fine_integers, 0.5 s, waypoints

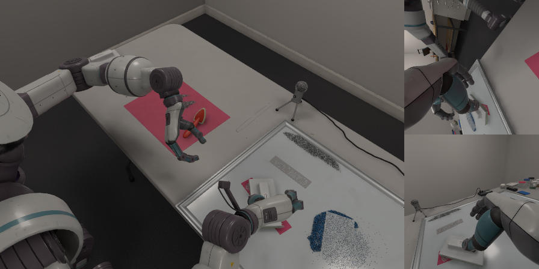R 667 -418 167, 54 37 -75, 70 -69 17, 74, tips 21 11 153, 30 105 155, 6 105 154. L 635 -117 141, 39 -63 -67, 92 35 20, 49, tips 21 -23 153, 30 -93 155, 6 -93 154. Camera 250 -605 967, 41 48 -77, 75 -67 -2
66684,-41843,16709,-25835,-11786,-10477,7434,2130,1058,15329,2999,10537,15469,560,10528,15435,63486,-11743,14079,14092,18698,-3754,4944,2102,-2337,15339,3030,-9313,15492,592,-9328,15449

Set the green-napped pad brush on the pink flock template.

done
